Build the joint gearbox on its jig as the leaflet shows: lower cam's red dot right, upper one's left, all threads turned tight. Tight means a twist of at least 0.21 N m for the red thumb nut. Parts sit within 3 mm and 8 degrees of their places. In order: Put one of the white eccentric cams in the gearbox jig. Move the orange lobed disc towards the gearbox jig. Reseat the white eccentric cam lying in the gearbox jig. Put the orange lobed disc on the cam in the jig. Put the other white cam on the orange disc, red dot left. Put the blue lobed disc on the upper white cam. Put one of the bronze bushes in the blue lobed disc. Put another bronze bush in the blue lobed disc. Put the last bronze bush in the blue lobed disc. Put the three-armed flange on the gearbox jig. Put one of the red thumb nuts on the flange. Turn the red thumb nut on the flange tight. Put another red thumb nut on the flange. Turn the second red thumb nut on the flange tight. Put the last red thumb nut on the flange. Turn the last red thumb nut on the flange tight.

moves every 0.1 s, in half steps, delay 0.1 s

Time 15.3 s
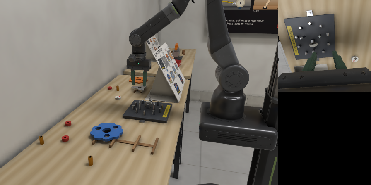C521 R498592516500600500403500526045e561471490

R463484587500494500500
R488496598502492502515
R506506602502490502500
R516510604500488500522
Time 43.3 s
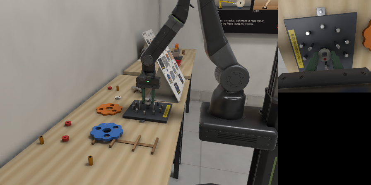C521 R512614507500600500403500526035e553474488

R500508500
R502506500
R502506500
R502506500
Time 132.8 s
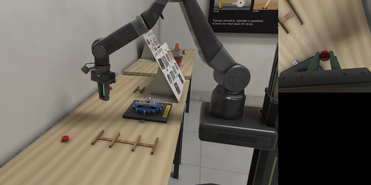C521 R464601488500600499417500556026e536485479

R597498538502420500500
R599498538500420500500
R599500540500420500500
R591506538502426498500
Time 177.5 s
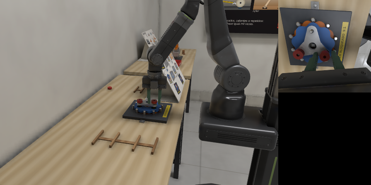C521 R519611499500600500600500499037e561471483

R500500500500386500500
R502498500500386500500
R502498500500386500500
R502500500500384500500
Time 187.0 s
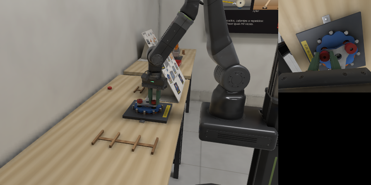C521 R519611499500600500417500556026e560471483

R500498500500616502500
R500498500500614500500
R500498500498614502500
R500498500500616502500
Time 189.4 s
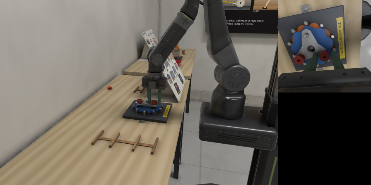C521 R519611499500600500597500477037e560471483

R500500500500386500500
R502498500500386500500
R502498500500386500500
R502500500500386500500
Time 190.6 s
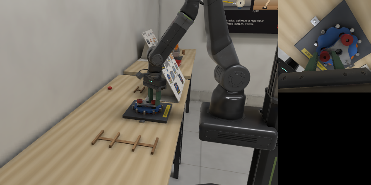C521 R519611499500600500427500569037e560471483

R502500502502386500500
R500500500502386500500
R500498498500386500500
R502498500500386500500
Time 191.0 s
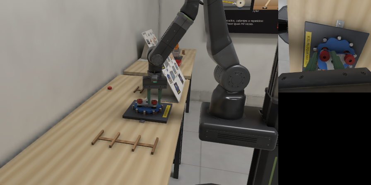C521 R519611499500600500401500489037e560471483

R502500502500386500500
R502500500500392500482
R500500500500434500500
R500498500500478502500
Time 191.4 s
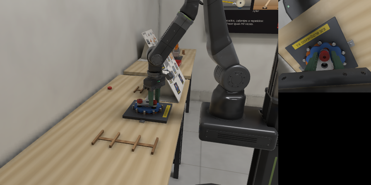C521 R519611499500600500443500418037e560471483

hold
hold
hold
R500498500500548500500
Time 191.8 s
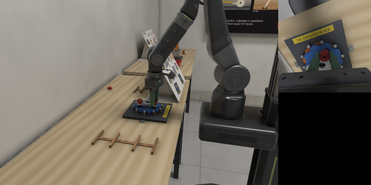C521 R519611499500600500452500412027e560471483

R500498500500596500490
R500500500500614500500
R500500500500616500500
R500500500500614502500
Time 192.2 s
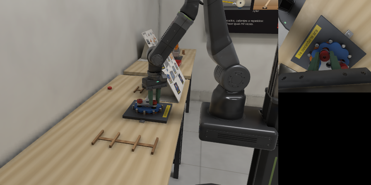C521 R519611499500600500407500463027e560471483

R500500500498614502500
R500498500498614502500
R500498500500614502500
R500498500500614500500
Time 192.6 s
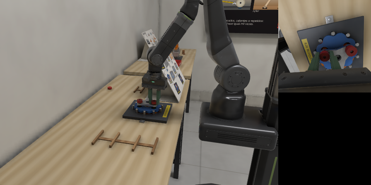C521 R519611499500600500412500547026e560471483

R500498500500614500500
R500498500500614502500
R500498500500616502500
R500498500500616502500
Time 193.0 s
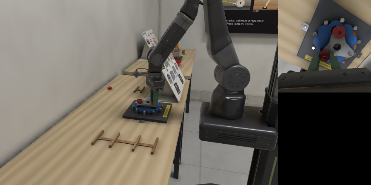C521 R519612499500600500479500598026e560471483

R500498498500614502500
R500498498500614502500
R500498498498614502500
R500498500498614502500
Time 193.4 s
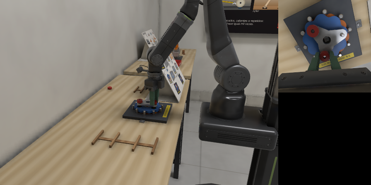C521 R519612499500600500562500579026e560471483

R500500500500614502500
R500500498500614502500
R500500498500614502500
R500498498500614502500
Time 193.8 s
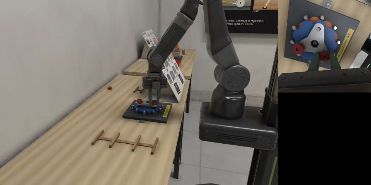C521 R519612499500600500600500504026e560471483

R500498498500616502500
R500498498500616502500
R500498498500606502511
R500498500500566502500
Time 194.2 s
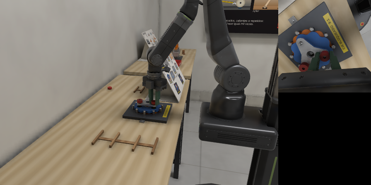C521 R519612499501600500567499426026e560472483

hold
hold
R502500500500492502500
R502500500500452500500
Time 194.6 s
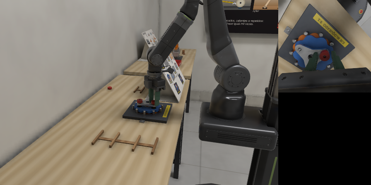C521 R519611499500600500553500415037e560471483

R502500500502408500500
R502500500500388500500
R502500500500386500500
R500500500500386500500
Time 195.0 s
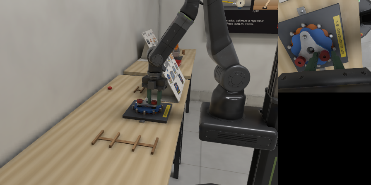C521 R519612499500600500594500467037e560471483

R502498500500386500500
R502498500500386500500
R502500500502386500500
R500500500502386500500
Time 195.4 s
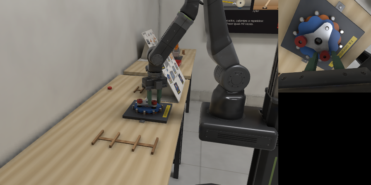C521 R519612499500600500586500551037e560471484

R502500500500386500500
R502498500500386500500
R502498500500386500500
R500500500502384500500
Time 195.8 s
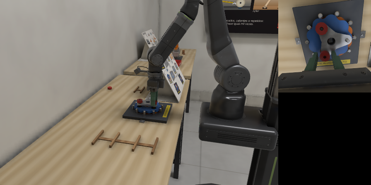C521 R519611499500600500516500599037e560471483

R500500500502384500500
R502500500500386500500
R502498500500386500500
R502498502502386500500
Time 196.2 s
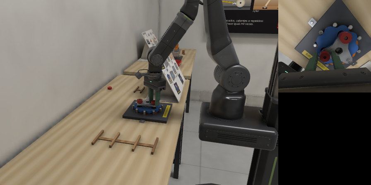C521 R519612499500600500435500576037e560471483

R500500500502386500500
R500500500500386500500
R502498500500386500500
R502498500500386500500
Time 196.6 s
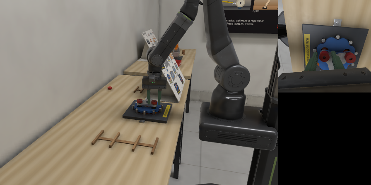C521 R519612499500600500400500499037e560472483

R502500500500386500500
R500500500500386500500
R500500500500394500477
R502500500500434502500
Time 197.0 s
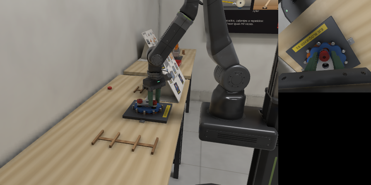C521 R519612499500600500436500423037e560471483

R502498500500476502500
hold
hold
hold
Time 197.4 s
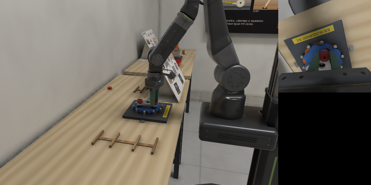C521 R519612499500600500453500412027e560471483

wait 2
R500498500500550500500
R500498500500598500500
R500498500500614500500
R500498500500614500500
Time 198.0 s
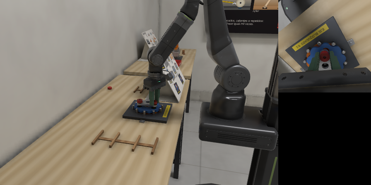C521 R519612499500600500424500435027e560471483

R500498500500614500500
R500498500498614500500
R500498500498616500500
R500498500498616500500
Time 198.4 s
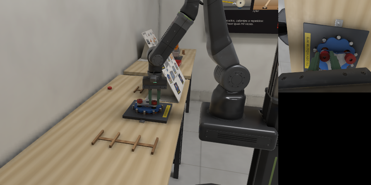C521 R519612499500600500401500516027e560471483

R500498500498614500500
R502498500498614500500
R502498500498616500500
R502498500498616502500
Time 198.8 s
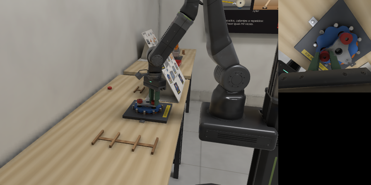C521 R519612499500600500449500586027e560472483

R502498500498614502500
R502498500498614500500
R502498498498614500500
R502498498498616502500
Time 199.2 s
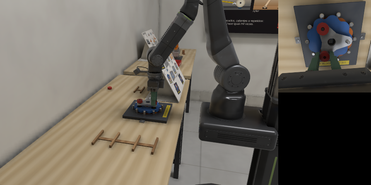C521 R519612499500600500533500594027e560472483

R502498498498616502500
R502498498498614502500
R500498498498614502500
R500498498498612502500
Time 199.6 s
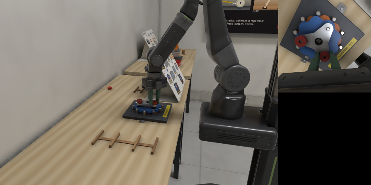C521 R519612499500600501594499535026e560472483

R500498498498592502500
R500498498498570502500
R500498498500552502500
R500498498500542502500
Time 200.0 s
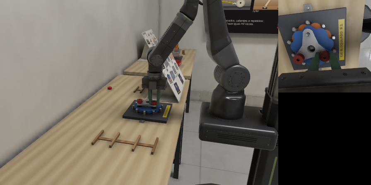C521 R519612499501600500595500467027e559472483

R500498498500536502500
R500498498500532502500
R500498498500530502500
R500498500500528502500
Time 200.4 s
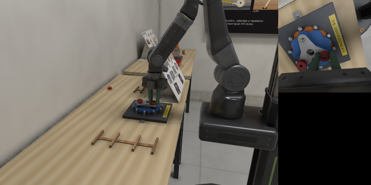C521 R519612499500600500583500444027e560472483

R500498500500518500500
R502498500500508500500
hold
hold
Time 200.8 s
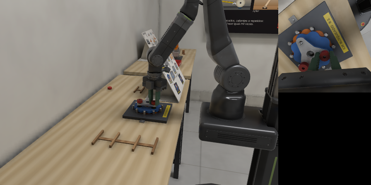C521 R519612499500600501575500434027e560472483

hold
R502498500500502500510
hold
hold
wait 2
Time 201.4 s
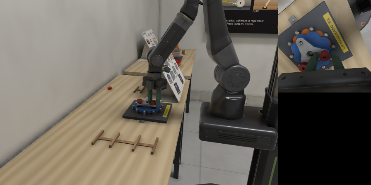C521 R519612499500600500574500433037e560472483

hold
R500496500
R500476500
R498456504
R486444520
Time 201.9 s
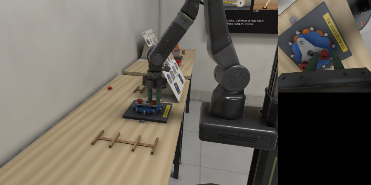C521 R519610499500600501574500433037e562471483

R469446541
R449468561
R437490575500498500500
R435500583500490500500
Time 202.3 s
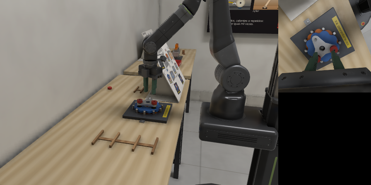C521 R512599507500600500574500433037e567469487

R437500585500478500500
R439500585502458500500
R439500585502442500503
R441500585500434500500
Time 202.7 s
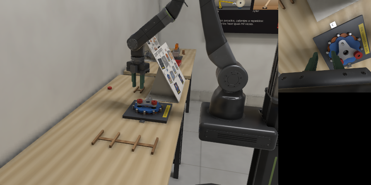C521 R498599525500600500585500448037e555474495

R443500587500432502500
R443498587502432502500
R443498585502432500504
R443498585502432500500
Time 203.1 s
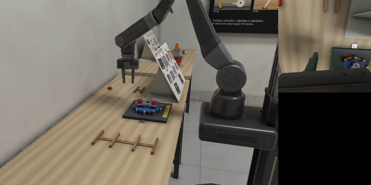C521 R484600544500600500600500496037e544482505

R443500585502430500500
R443498585500430500500
R441498585500432502500
R441500585502432502500
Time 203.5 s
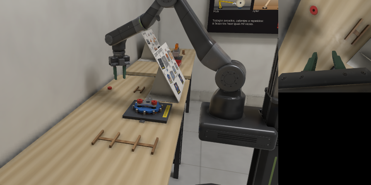C521 R471599563501600499588500547041e534492516

R445506583502434500503
R451524575500440500500
R457544563500448502500
R473564542502466502500
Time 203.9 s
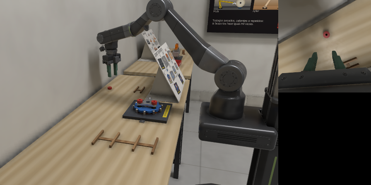C521 R458602582500600499556500583041e524508527

R486574520502482500500
R494562506
R500542500
R502520498
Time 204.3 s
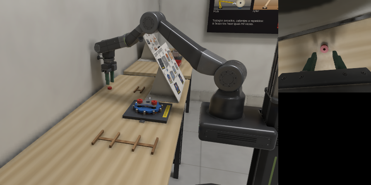C521 R454617588501600499540500592044e518520532

hold
hold
hold
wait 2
R502496496
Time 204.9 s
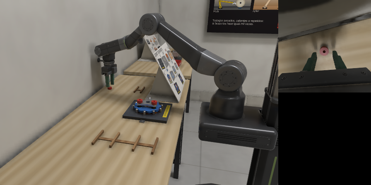C521 R454619588500600500541500591044e517521533

hold
hold
hold
R496510500500502502500
R492522502500506502500
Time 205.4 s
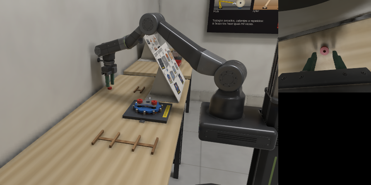C521 R454619588500600500541500591044e517521532

R496526500
R500522498
R502510498
hold
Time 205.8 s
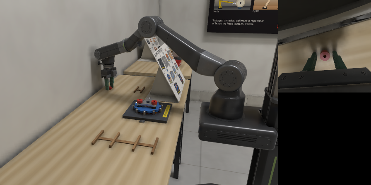C521 R453625588500600500543501590044e516525533

hold
R502498498500500500475
hold
hold
R500498498
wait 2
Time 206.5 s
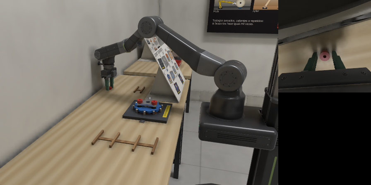C521 R453625588500600500543501590029e516525533

hold
hold
hold
R502498498500500500490
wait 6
R502474498
R502446498
R504424494502496500500
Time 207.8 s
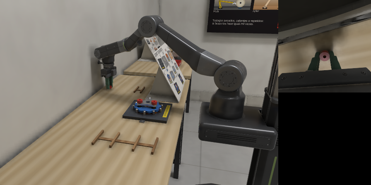C521 R453621588500600500543501590026e516524533

R508418488502490500500
R517420466500470500500
R529432443500448500500
R539458423500430498500
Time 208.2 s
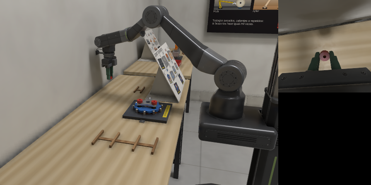C521 R456605583499600500527500596026e521513529

R546482411500420498500
R548494407500416498500
R548496407500414500500
R548498407500414500500
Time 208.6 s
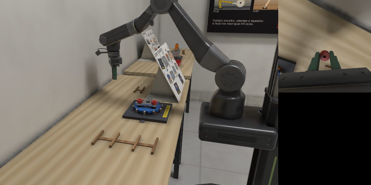C521 R465601564500600500467500594026e529497518

R548498407500414498500
R548498407500414498500
R548498407500414500500
R550498407498414500500
